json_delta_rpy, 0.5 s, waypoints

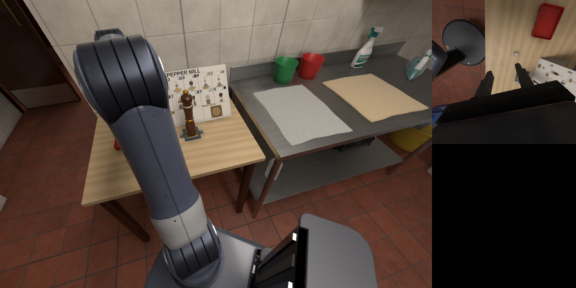R 412 -308 330, 1 1 -100, 88 -48 1, 50. Camera -31 79 745, 23 -62 -75, -93 -35 0

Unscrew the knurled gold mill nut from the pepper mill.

{"arm": {"position": {"x": -21.8, "y": -107.3, "z": -0.6}, "rotation": {"roll": 0.0, "pitch": 0.4, "yaw": -47.4}}}
